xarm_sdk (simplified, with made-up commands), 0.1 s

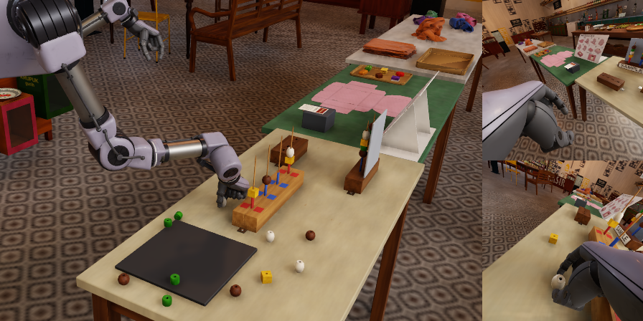R 534 -155 20, -13 21 -97, 89 45 -2, 12, tips 15 28 124, 22 66 125, 5 44 74, -11 40 65, -27 38 59. L 549 400 333, 4 -37 -93, -97 -23 6, 18, tips 15 -24 124, 22 -69 126, 5 -44 74, -11 -40 66, -27 -38 59. Base. Camera -239 -1398 857, 50 75 -43, 85 -53 6
right.set_servo_cartesian([534.3, -154.8, 20.0, -178.7, -14.2, 116.1])
right.set_gripper_position(108)
right.move_thumb(15.1, 27.5, 124.0)
right.move_index(22.1, 65.8, 125.1)
right.move_middle(5.0, 43.6, 73.6)
right.move_ring(-11.3, 40.1, 65.5)
right.move_little(-27.1, 37.9, 58.9)
left.set_servo_cartesian([549.3, 399.7, 333.2, 176.5, -21.8, -75.2])
left.set_gripper_position(157)
left.move_thumb(14.6, -23.6, 124.2)
left.move_index(22.4, -68.9, 125.8)
left.move_middle(5.0, -43.8, 73.8)
left.move_ring(-11.3, -40.0, 65.8)
left.move_little(-27.1, -37.9, 59.3)
base.move(0.0, 0.0, 0.0)

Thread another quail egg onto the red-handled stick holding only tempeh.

right.set_servo_cartesian([534.4, -155.1, 20.2, -178.7, -14.2, 116.1])
right.set_gripper_position(0)
right.move_thumb(15.1, 32.5, 123.0)
right.move_index(21.2, 59.8, 124.1)
right.move_middle(5.0, 43.6, 72.7)
right.move_ring(-11.3, 40.1, 64.5)
right.move_little(-27.1, 37.9, 57.9)
left.set_gripper_position(158)
left.move_thumb(14.6, -23.5, 124.2)
left.move_index(22.2, -68.9, 125.8)
left.move_middle(5.0, -43.8, 73.9)
left.move_ring(-11.4, -39.9, 65.8)
left.move_little(-27.2, -37.6, 58.8)
base.move(0.0, -0.1, 0.0)
